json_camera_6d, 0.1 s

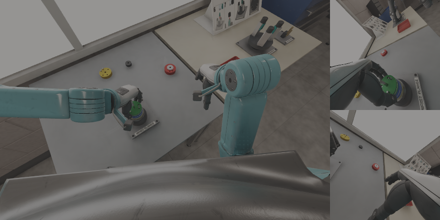R 125 -64 474, 0 45 89, -9 -89 45, 96, tips 15 -12 123, 21 106 124, 4 106 125. L -113 -9 518, 0 44 90, -35 84 -41, 54, tips 15 -12 124, 21 -81 126, 4 -81 125. Base. Camera 1357, 0 -44 -90
{"right": {"position": [0.125, -0.064, 0.474], "rotation": [-0.996, 0.084, -0.043, -0.094, -0.889, 0.449], "gripper": 0.096, "thumb": [0.015, -0.012, 0.123], "index": [0.021, 0.106, 0.124], "middle": [0.004, 0.106, 0.125]}, "left": {"position": [-0.113, -0.009, 0.518], "rotation": [0.939, 0.308, -0.157, -0.345, 0.842, -0.415], "gripper": 0.054, "thumb": [0.015, -0.012, 0.124], "index": [0.021, -0.081, 0.126], "middle": [0.004, -0.081, 0.125]}, "base": [0.000, 0.000, 0.000]}

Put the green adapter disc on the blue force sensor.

{"right": {"position": [0.125, -0.064, 0.474], "rotation": [-0.996, 0.084, -0.043, -0.094, -0.889, 0.449], "gripper": 0.096, "thumb": [0.015, -0.012, 0.123], "index": [0.021, 0.106, 0.124], "middle": [0.004, 0.106, 0.125]}, "left": {"position": [-0.113, -0.010, 0.516], "rotation": [0.938, 0.308, -0.157, -0.346, 0.841, -0.416], "gripper": 0.056, "thumb": [0.015, -0.011, 0.124], "index": [0.021, -0.083, 0.126], "middle": [0.004, -0.083, 0.125]}, "base": [0.000, 0.000, 0.000]}
